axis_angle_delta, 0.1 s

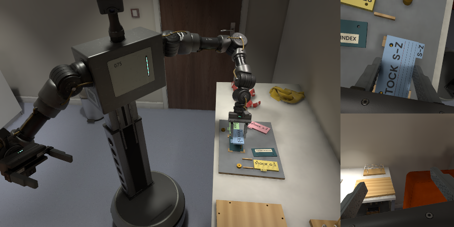R 433 -450 1304, 87 49 -7, 49 -83 27, 110. L 457 374 925, 28 -33 -90, -76 -65 0, 54. Base. Camera 974 -445 1778, -64 48 -60, 64 77 -7

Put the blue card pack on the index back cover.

right position: 0.0 0.0 0.0
left position: 0.0 0.0 -0.5; rotation: -0.34 -0.90 0.25 0.1; gripper: 4.4
